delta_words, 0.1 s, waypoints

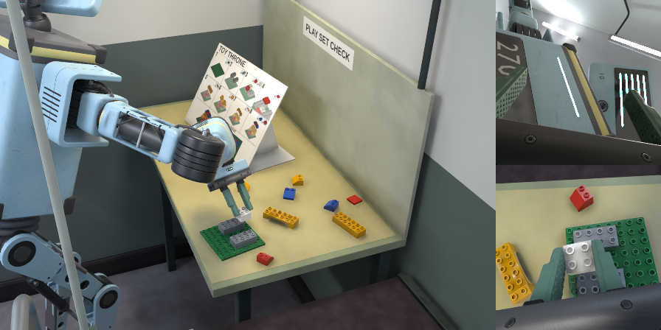R -13 905 1196, 40 71 -57, -82 0 -57, 30. L -525 747 1593, 58 -57 -59, 12 -65 75, 110. Base. Camera 987, 0 54 84, 100 0 0

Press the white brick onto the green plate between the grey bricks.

R left 29 down 15 near 21 cw 4 close 30 L right 0 B500500500
